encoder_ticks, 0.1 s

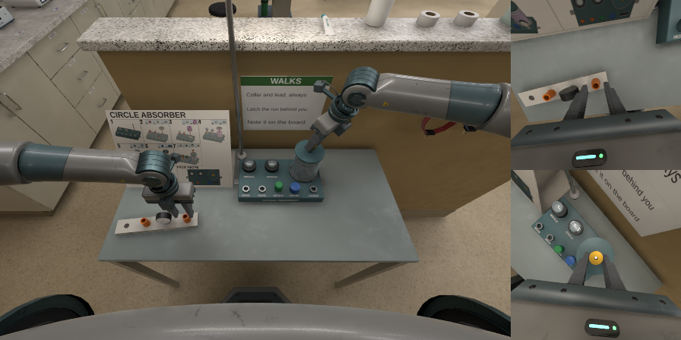R joints 81 46 -93 111 -106 70 -153, 612 -192 204, 20 17 -96, 64 -77 0, 32. L joints 71 51 -106 127 -120 74 -97, 420 240 76, 0 0 -100, 0 -100 0, 39. Torso joints 835. Base. Head 0 55. Camera 128 0 749, 57 0 -82, 0 -100 0
2971,2574,990,3308,840,2839,306,32,2851,2627,845,3497,686,2894,939,39,835,0,0,2048,2049,2673

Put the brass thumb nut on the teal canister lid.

2969,2574,990,3309,838,2838,307,46,2851,2627,845,3497,685,2894,939,39,835,0,0,2048,2050,2673
